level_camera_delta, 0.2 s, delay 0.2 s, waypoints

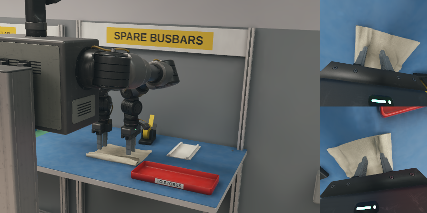R -112 585 1535, 0 100 1, -36 1 -93, 36. L -253 585 1591, -1 100 0, 37 0 93, 36. Base. Camera 1514, 1 23 97, 100 -4 0

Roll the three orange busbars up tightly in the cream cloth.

R501490502500501501500 L501490501500500500500 B500500500
